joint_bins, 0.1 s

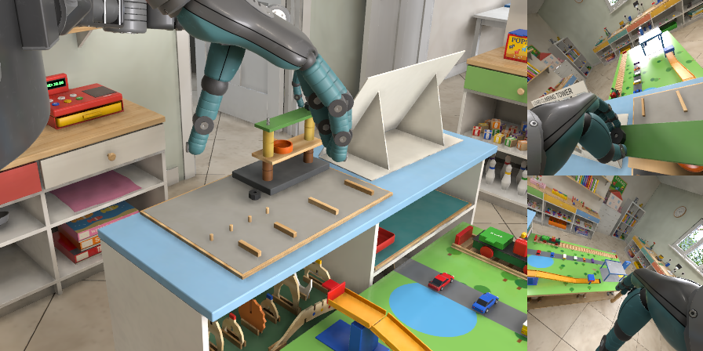R joints 36 124 -13 133 108 -58 34, 388 -361 485, 0 0 -100, 100 0 0, 96, tips 15 -12 123, 21 106 124, 4 106 125, -13 107 122. L joints 41 71 -43 71 95 -53 -33, 575 566 191, -1 1 -100, -94 34 1, 31, tips 16 -24 124, 24 -70 125, 7 -71 125, -10 -43 56. Torso joints 488. Base. Camera 351 -829 682, 7 89 -44, 100 -7 1

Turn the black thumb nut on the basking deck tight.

128 128 128 128 128 128 128 255 128 128 128 128 128 128 128 128 128 128 128 128 127 133 124 140 101 134 177 87 127 129 128 128 128 128 128 128 128 128 128 130 128 128 128 128
